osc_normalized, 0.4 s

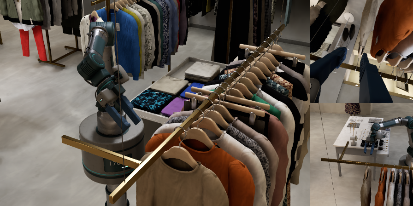R 672 -4 1533, 60 49 -63, -64 77 0, 40. Camera 1927 -251 2298, -85 22 -48, 25 97 -1

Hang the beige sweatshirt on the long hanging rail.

done
